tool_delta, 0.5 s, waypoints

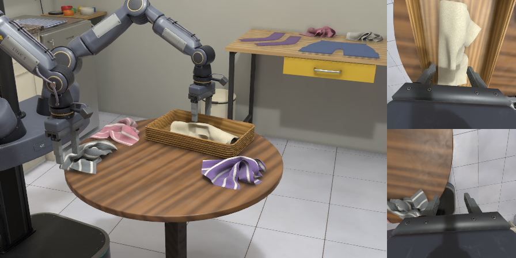R -360 599 1228, 0 100 0, -40 0 -91, 62. L 29 641 1650, -2 100 -3, -56 -4 -83, 78. Camera 731, 0 39 92, 100 0 0

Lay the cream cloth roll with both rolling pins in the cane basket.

R500500500 L500495535498500501499
